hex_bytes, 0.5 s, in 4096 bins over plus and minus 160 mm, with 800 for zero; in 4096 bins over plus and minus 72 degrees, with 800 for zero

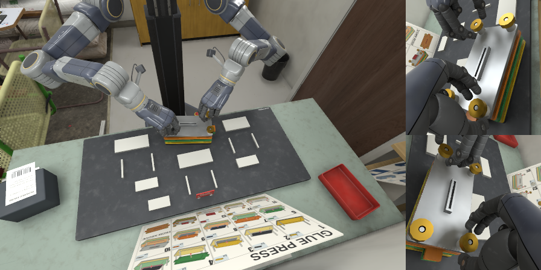R -103 546 367, 1 100 0, 98 -1 -22, 35, tips 15 22 124, 24 71 126, 6 72 125, -10 40 66, -21 40 59. L 50 546 445, -1 100 -1, 68 1 74, 34, tips 15 -22 124, 24 -71 125, 6 -71 125, -10 -40 66, -22 -39 60. Base. Camera 654, 4 84 54, 100 -5 0

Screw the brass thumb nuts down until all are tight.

800800800800800800D7E80087A80A80176E80180177A80B800800800800800800800800800800800800C5A8027E9802802887800809880801800800800800800800800800800
